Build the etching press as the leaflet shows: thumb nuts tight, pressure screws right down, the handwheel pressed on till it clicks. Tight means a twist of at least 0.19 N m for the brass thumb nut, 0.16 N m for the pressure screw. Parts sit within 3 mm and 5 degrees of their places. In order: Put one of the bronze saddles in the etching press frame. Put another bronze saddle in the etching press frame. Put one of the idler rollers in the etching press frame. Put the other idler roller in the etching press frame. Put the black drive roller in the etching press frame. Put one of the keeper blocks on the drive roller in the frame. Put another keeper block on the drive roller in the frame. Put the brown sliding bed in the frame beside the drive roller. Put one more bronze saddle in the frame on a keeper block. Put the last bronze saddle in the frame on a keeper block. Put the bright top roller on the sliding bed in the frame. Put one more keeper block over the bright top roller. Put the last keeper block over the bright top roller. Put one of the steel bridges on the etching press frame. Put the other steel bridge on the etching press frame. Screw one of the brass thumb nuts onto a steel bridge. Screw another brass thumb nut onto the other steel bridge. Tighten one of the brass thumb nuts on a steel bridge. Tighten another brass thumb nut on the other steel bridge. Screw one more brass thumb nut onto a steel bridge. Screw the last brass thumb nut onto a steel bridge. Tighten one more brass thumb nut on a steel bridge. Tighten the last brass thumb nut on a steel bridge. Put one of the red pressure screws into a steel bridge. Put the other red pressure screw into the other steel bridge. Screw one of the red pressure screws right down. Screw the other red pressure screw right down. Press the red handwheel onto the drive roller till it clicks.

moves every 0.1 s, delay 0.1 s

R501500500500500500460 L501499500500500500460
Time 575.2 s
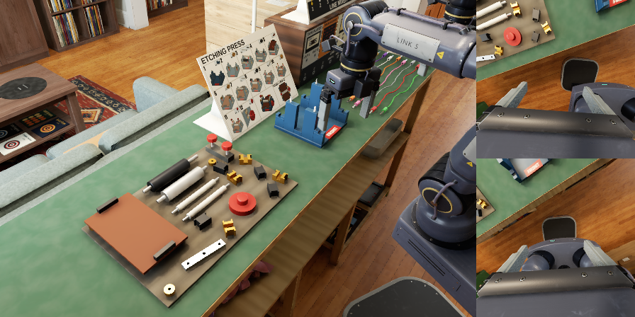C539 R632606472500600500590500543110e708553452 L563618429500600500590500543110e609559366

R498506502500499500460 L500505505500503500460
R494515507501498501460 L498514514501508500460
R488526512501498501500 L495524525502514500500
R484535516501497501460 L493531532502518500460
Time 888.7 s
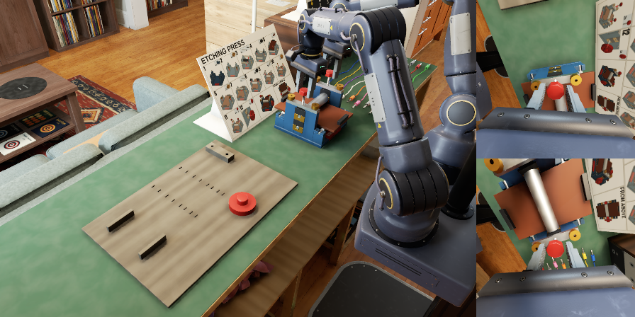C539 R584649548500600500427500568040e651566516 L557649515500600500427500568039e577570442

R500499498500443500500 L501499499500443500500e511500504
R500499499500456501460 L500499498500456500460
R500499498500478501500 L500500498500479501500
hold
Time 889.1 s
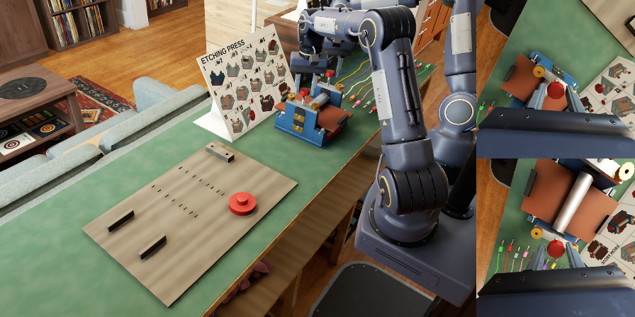C539 R584649548500600499400500504040e653567518 L557649515500600500400500504039e581570444

L500499499500500500500
hold
hold
R501499499500513499500 L500499499501513500500
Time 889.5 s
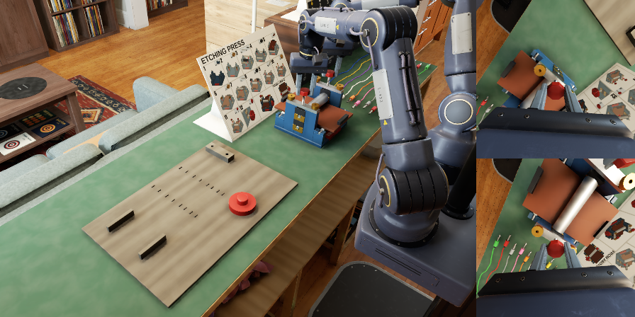C539 R584649548499600500400499502032e653567518 L557649515500600499400500503032e581570444

R501500499500535499500 L500499499501535500500
R501500499500552499500 L500499499500551499500
R501500499500557499500 L500499499500557499500
R501500499500558499500 L500499499500558500500
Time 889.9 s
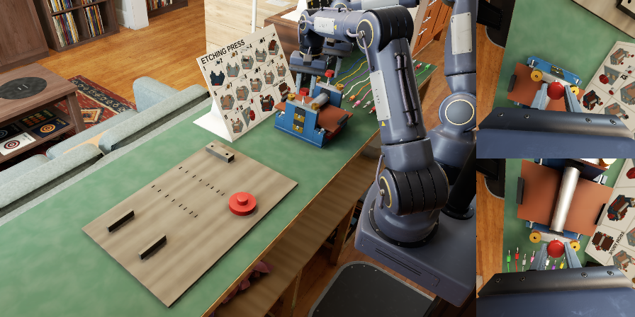C539 R584649548499600500416499554032e652566516 L557649515500600500416500554032e577570442

R501500499500558499500 L500499499500557500500
R501500499500558499500 L500499499500558499500
R501500499500558499500 L500499499500558499500
R501500499500557500500 L500499499500556500500
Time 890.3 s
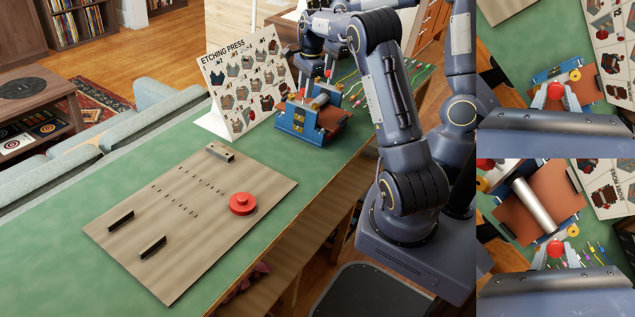C539 R584649548499600500484499599032e649564513 L557649515500600500485500599032e571571440

R501500499500558500500 L500499499500558500500
R501500499499557500500 L500499499500558500500
R501500499499556500500 L500499499500556500500
R501500499500557500500 L500499499500557500500
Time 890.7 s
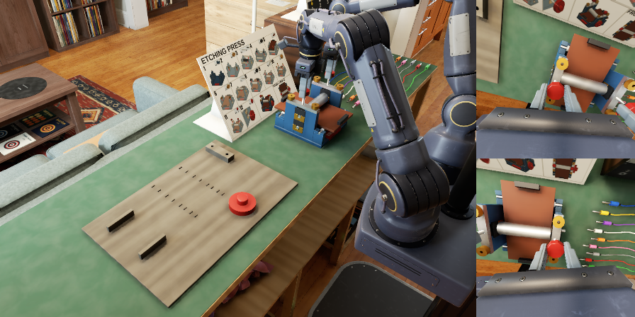C539 R584649548500600501563500577032e647563510 L557649515500600500564500577032e565573439

R501500499500557500500 L500499499500557501500
R501500499500557500500 L500499499500556501500
R501500499500558500500 L500499499500558500500e484508499
R501500499500556500500 L500499499500557500500
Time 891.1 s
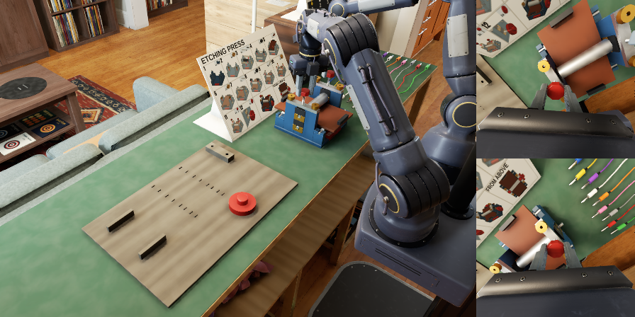C539 R584649548500600500600500503032e644562506 L557649515500600500600500503032e559575438

R501500499500556500500 L500499499500556500500
R501500499500557500500 L500499499500556500500
R501500499500558500500 L500499499501557500500
R501500499500556500500 L500499499500556500500
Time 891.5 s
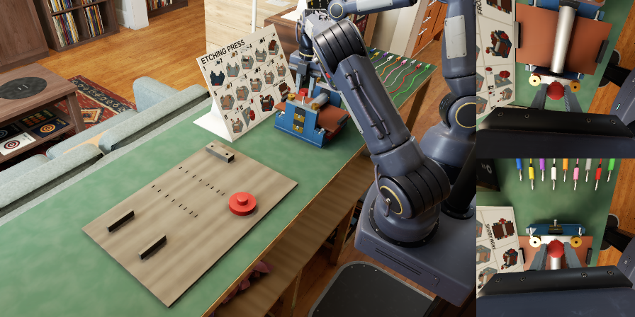C539 R584649548500600500569500427032e641561503 L557649515500600500568500427032e554578438

R501500499500556500500 L500499499500557500500
R501500499500557500500 L500499499500557500500
R501500499500557499500 L500499499500557500500
R501500499500543499500 L500499499500543500500e490510500
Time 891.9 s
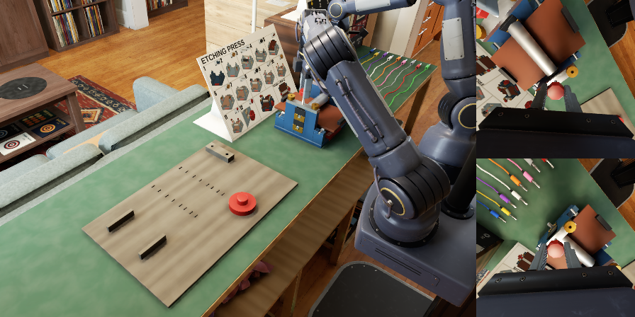C539 R584649548500600499491499400032e637560498 L557649515500600500491500400032e550582438

R501499499500522499500 L500499499500522500500
hold
hold
R501499499501500500514 L500499499500499500514
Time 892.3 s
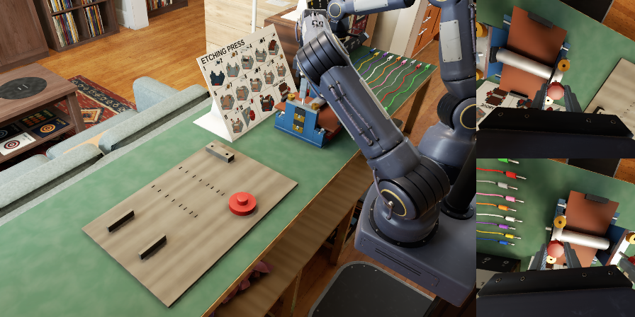C539 R584649548500600499462499407032e635561497 L557649515500600499462500408032e548583438

R501499499501500500508 L500499499500499500508
hold
hold
R500499499500499500500
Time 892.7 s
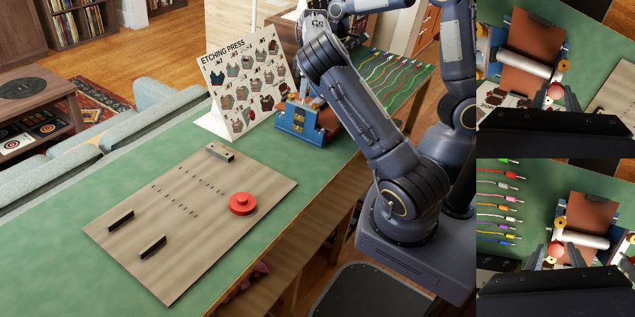C539 R584649548500600500462500408040e636560497 L557649516500600499462500407043e548583438

hold
R501499499500496500500 L502499499501496500500
R501499498500477500500 L501499499501477500500
R500500498500456500500 L501499498500456500500
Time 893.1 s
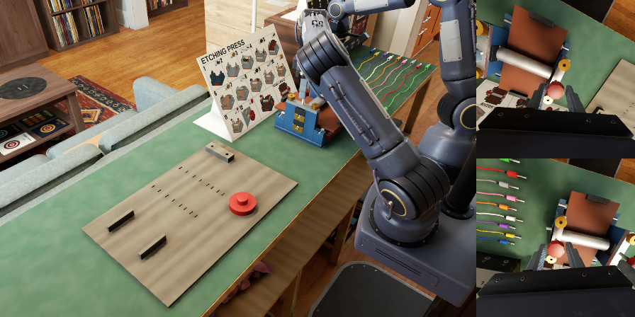C539 R584649548500600500468500405040e637560498 L557649516501600500468500405040e549582438

R501500499500445500500 L501500498499446500500
R501499500500443500500 L501500499500443500500
R501499499500443500500 L500499499500442500500
R500499499500443500500 L500499499500443500500
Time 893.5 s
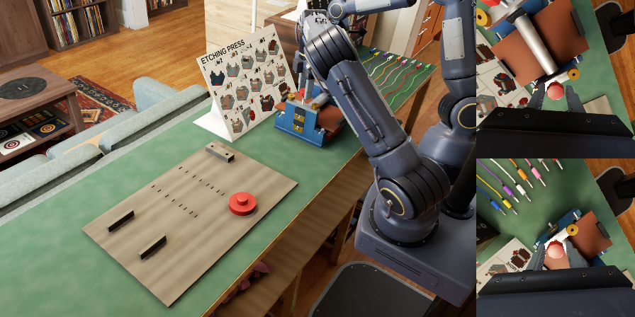C539 R584649548500600500546500411040e640561502 L557649515500600500546500411040e554578438

R500499499500444500500 L500499499500444500500
R500499499500442500500 L501499499500443500500
R501499498500443500500 L501499499500443500500
R501499498500443500500 L501499499500442500500e510496503
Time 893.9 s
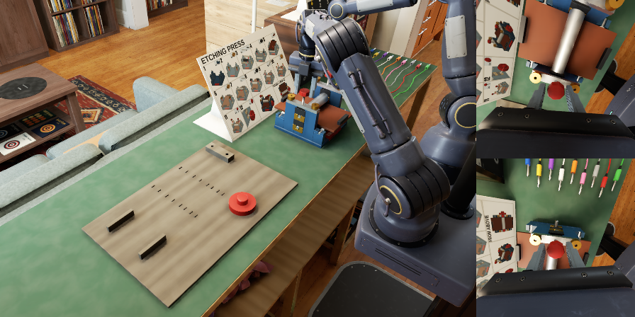C539 R584649548500600500597500475040e644562506 L557649515500600500597500474040e559575438

R500499499500443500500 L500499499500442500500
R500499499500444500500 L500500498500444500500
R500499499500442500500 L500499498500442500500
R501500499500443500500 L501499499500444500500
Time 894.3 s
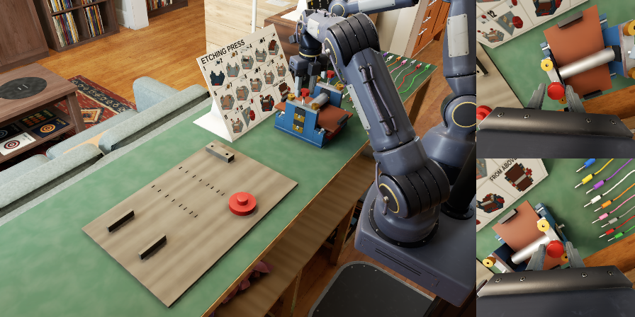C539 R584649548500600500583500556040e647563509 L557649515500600500583500556040e564573439

R500500499500443500500 L500499499500443500500
R500499499500443500500 L500500499500442500500
R500499499500443500500 L500499499500443500500
R501499498500442500500 L501499499500443500500
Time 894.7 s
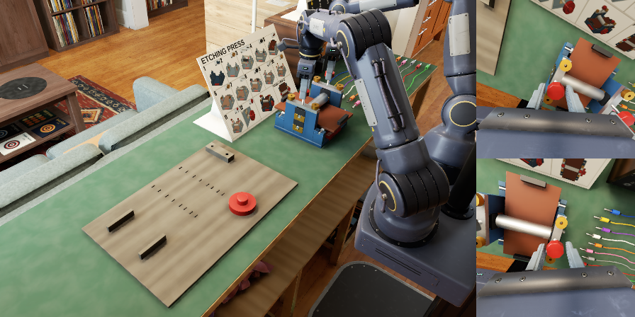C539 R584649548500600500514500599040e649564513 L557649516500600500513500599040e570571441

R501499498500442500500 L501499498500443500500
R500499499500443500500 L500500498500444500500
R500499499500444500500 L500500498500444501500
R500499499500444500500 L500499499500444501500
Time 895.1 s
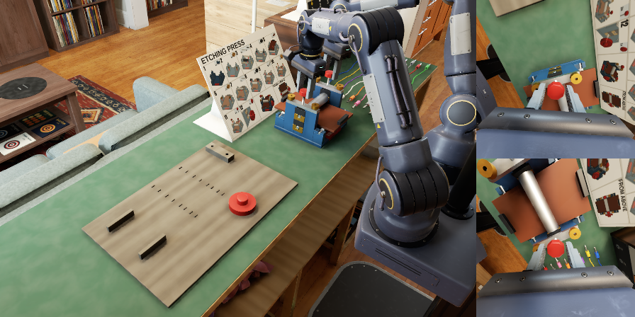C539 R584649548500600500434500575040e651566516 L557649515500600500434500576040e577570442

R500499498500444500500 L501499499500443500500e511500504
R500500498500446500460 L500499499501446500460
R500500499500467501500 L500499498500467500500
R500499499500487501500 L500499498500487500500
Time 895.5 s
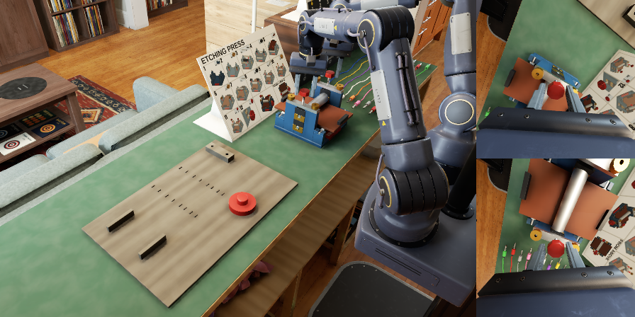C539 R584649548500600499400500507040e653567519 L557649516500600500400500508040e581570444

hold
hold
hold
R501499498501504500500 L500499499500504500500
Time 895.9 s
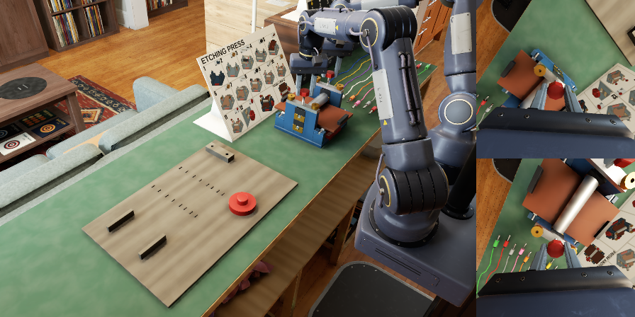C539 R584649548499600499400499503032e653567519 L557649515500600500400500503032e581570444

R501499498500524499500 L500499499500524500500
R501499498500545499500 L500500498500545500500
R501499498500556500500 L500500498501556500500
R501499498500556500500 L500500498501556500500
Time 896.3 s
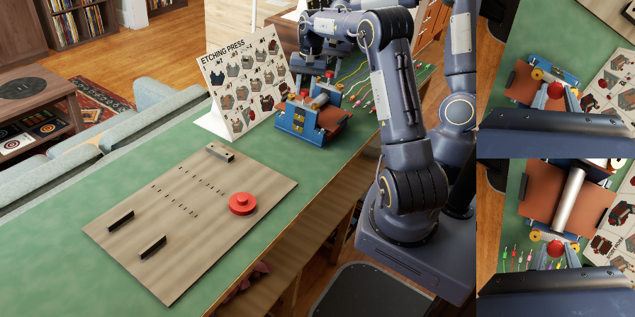C539 R584649548499600500411499545032e652566516 L557649515500600499411500545031e577570442

R500499498500557499500 L500500499500557500500
R500499499500557499500 L500500499500557500500
R500499499500557500500 L500500499500557500500
R500499499500558500500 L500500499500558500500
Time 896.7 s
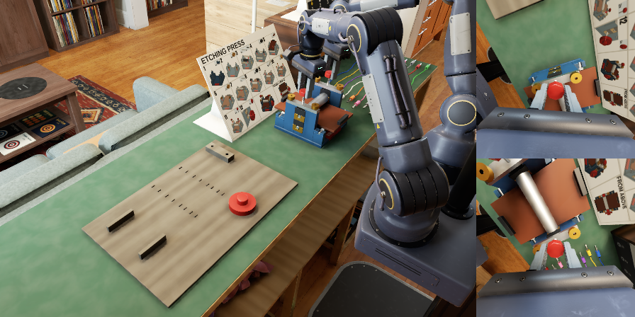C539 R584650548500600500474500597032e649564513 L557649515500600500474500597031e571571441

R500499499500558500500 L500500499500557500500
R500499499500557500500 L500500499500557500500
R500499499500557500500 L500500499500557500500
R500499499500557500500 L500500499500557500500
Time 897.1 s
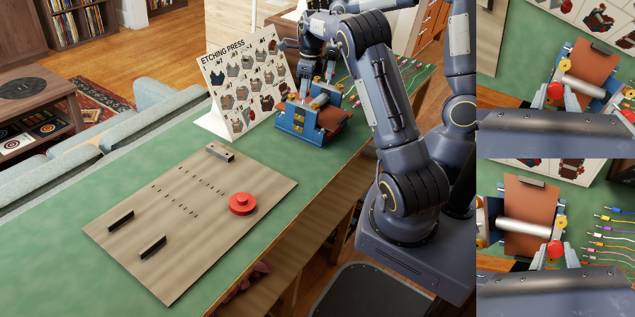C539 R584650548500600500555500583032e647563510 L557649515500600500556500583031e566572439

R500499500500557500500 L500500499500556500500
R501499500500557500500 L500500499500557500500e483508498
R501499500501558500500 L500500499500558500500
R501499500501557500500 L500500499500557500500
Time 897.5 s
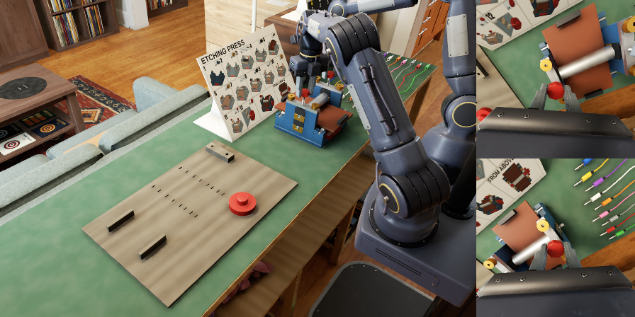C539 R584650548500600500599500514032e644562507 L557650515500600500599500513031e559575438

R501499500501556500500 L500500499500557500500
R501499500500557500500 L500500499500557500500
R501499500500558500500 L500500499500557500500
R501499500501558500500 L500500499500558500500
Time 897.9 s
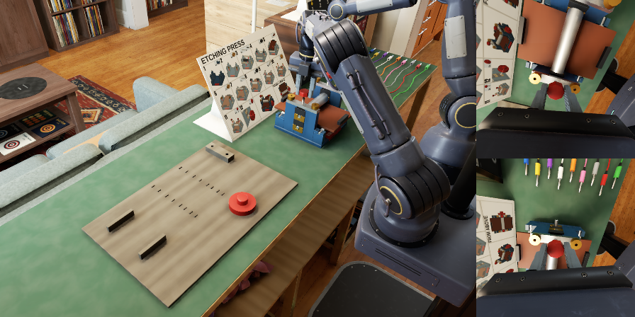C539 R584650548500600499577500436032e641561503 L557650515500600500576500435031e554578438

R502499500501557499500 L500500499500558500500
R502499500500557499500 L500500499500557500500
R502499499500558499500 L500500499500557500500
R502499499500553500500 L500500499500552500500
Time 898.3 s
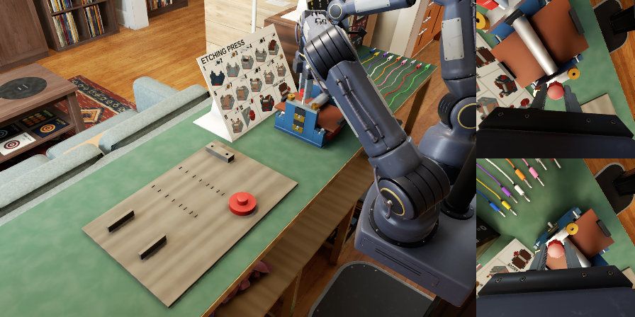C539 R584650548500600499502499400032e637561499 L557650515501600500501500400031e550582438

R502499499500533500500 L500499499500533501500
R502499499500512499500 L500499499500512501500
hold
hold
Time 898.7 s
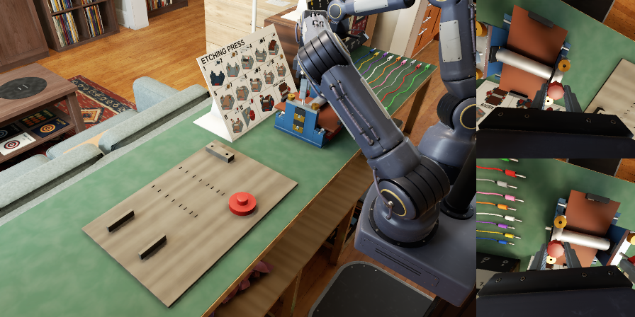C539 R584650548500600500462500407032e635561497 L557650515500600500462500408031e549583438

R502499499500499499515 L500499499500500500515
R502499499500499499508 L500499499500500500508
hold
L500499499500499501500
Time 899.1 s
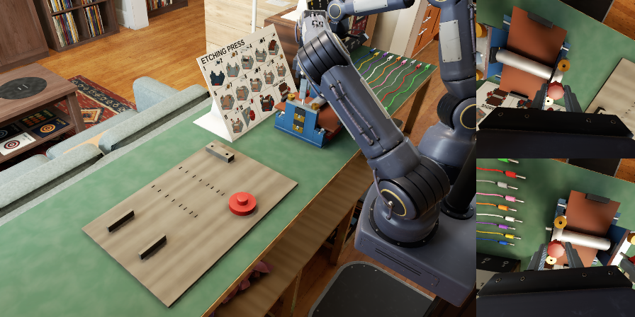C539 R584650548500600500462500407047e635561497 L557650515501600500461500408036e548583438

R500499498500500500500
hold
R501499499500496500500 L501499498500496500500
R501499499500476500500 L501499499500476500500e501500501
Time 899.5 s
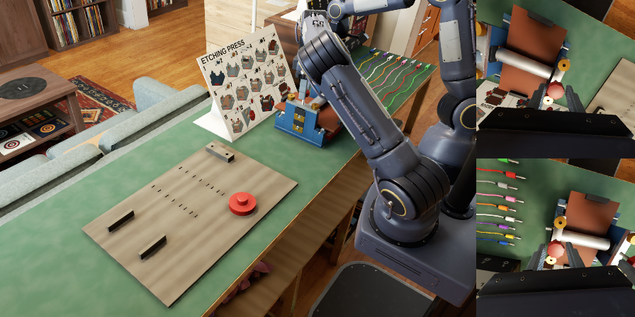C539 R584650548500600500464500407040e635561497 L557650515500600500464500407039e549583438

R500499499500455500500 L501500499500455500500
R501500499500445500500 L501500499500446500500
R501499499500443500500 L501499499500443500500
R501499499500443501500 L501499499500442500500
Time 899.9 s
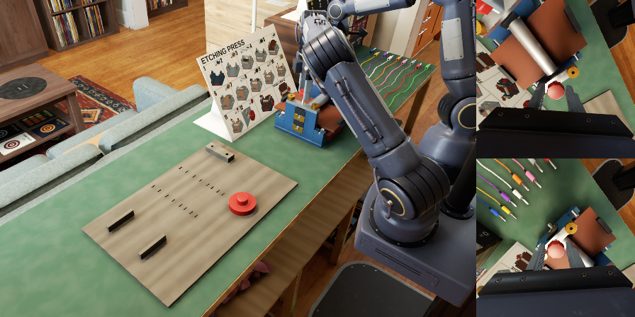C539 R584650548501600500537500407040e639561501 L557650515500600500537500407039e552580438

R500499499500444501500 L500499499500444500500
R500499499500442500500 L500499499500443500500
R500499499500443500500 L501499499500443500500
R500499499500443500500 L501499499500442500500
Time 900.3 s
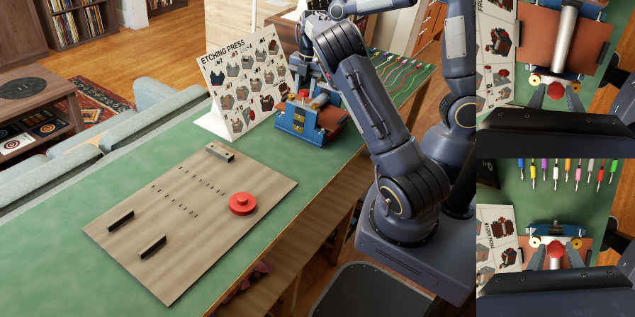C539 R584650548500600500594500465040e643562505 L557650516500600500593500464039e557576438

R501499498500442500500 L501499498500442500500
R501499498500442500500 L500499498500442500500
R501499499500442500500 L500499499500442500500
R500500499500443500500 L500499499500443500500e510497503
